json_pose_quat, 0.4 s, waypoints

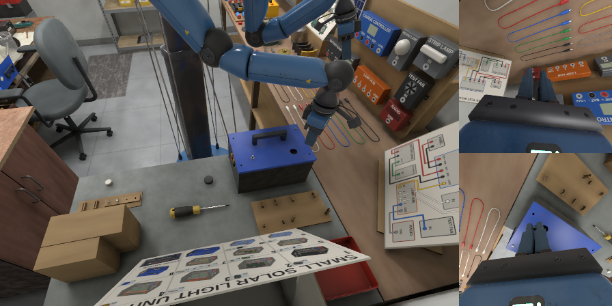R 560 90 205, -1 -1 -100, 32 -95 0, 8. L 395 434 315, 31 21 -93, -57 82 0, 16. Base. Camera 811 -401 726, -53 37 -76, 58 81 -1
{"right": {"position": [0.560, 0.090, 0.205], "rotation": [0.003, 0.986, 0.164, -0.005], "gripper": 0.008}, "left": {"position": [0.395, 0.434, 0.315], "rotation": [0.183, -0.295, 0.936, 0.056], "gripper": 0.016}, "base": [0.000, 0.000, 0.000]}

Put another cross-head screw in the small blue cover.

{"right": {"position": [0.563, 0.095, 0.181], "rotation": [-0.001, 0.985, 0.173, -0.001], "gripper": 0.000}, "left": {"position": [0.395, 0.434, 0.316]}}
